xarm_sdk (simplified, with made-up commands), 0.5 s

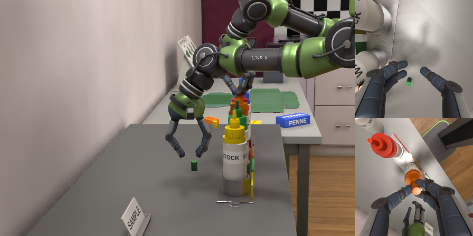R 446 -103 213, -6 4 -100, -82 57 7, 1, tips 0 -9 143, 12 12 146, -12 6 144. L 561 40 82, -5 -1 -100, 99 16 -5, 26, tips 0 22 146, 12 -21 147, -12 -21 147. Base. Camera 394 1327 483, 15 -96 -23, -99 -14 -3
right.set_servo_cartesian([445.8, -102.5, 213.1, 176.1, -0.1, -124.7])
right.set_gripper_position(8)
right.move_thumb(0.0, -9.4, 143.1)
right.move_index(11.5, 11.5, 146.3)
right.move_middle(-11.5, 6.2, 144.2)
left.set_servo_cartesian([561.2, 39.6, 82.4, -177.2, 0.1, 99.0])
left.set_gripper_position(174)
left.move_thumb(0.0, 21.8, 145.5)
left.move_index(11.5, -20.9, 146.5)
left.move_middle(-11.5, -21.3, 147.1)
base.move(0.0, 0.0, 0.0)

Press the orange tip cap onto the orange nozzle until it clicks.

right.set_servo_cartesian([445.8, -102.9, 200.7, 176.2, -0.1, -124.8])
right.set_gripper_position(36)
right.move_thumb(0.0, -12.3, 143.8)
right.move_index(11.5, 13.8, 146.6)
right.move_middle(-11.5, 8.9, 144.9)
left.set_servo_cartesian([560.8, 39.6, 82.3, -177.2, 0.0, 99.0])
left.set_gripper_position(176)
left.move_thumb(0.0, 22.0, 145.6)
left.move_index(11.5, -21.4, 147.2)
left.move_middle(-11.5, -21.2, 147.1)
base.move(-0.1, 0.2, 0.0)
